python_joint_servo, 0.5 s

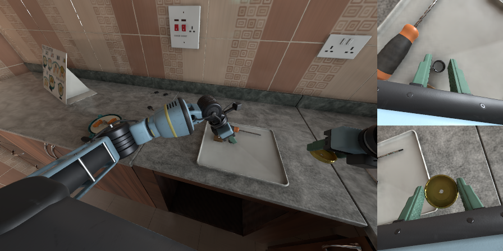R joints 108 61 -69 126 -112 91 64, 507 -283 150, 51 -3 -86, -6 -100 0, 57. L joints 92 14 -66 81 -111 66 -9, 598 -49 29, 23 -55 -80, -92 -40 0, 30. Torso joints 414. Base. Head 17 43. Camera 189 25 445, 70 22 -68, 30 -95 0
right.servo_j([1.893, 1.073, -1.200, 2.193, -1.963, 1.592, 1.117])
right.gripper.move(0.057)
left.servo_j([1.606, 0.251, -1.148, 1.407, -1.932, 1.160, -0.155])
left.gripper.move(0.030)
torso.move(0.414)
base.move(0.000, 0.000, 0.000)
head.move(0.302, 0.749)

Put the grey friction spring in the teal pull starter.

right.gripper.move(0.047)
left.servo_j([1.623, 0.252, -1.141, 1.417, -1.926, 1.176, -0.144])
left.gripper.move(0.000)
head.move(0.304, 0.751)
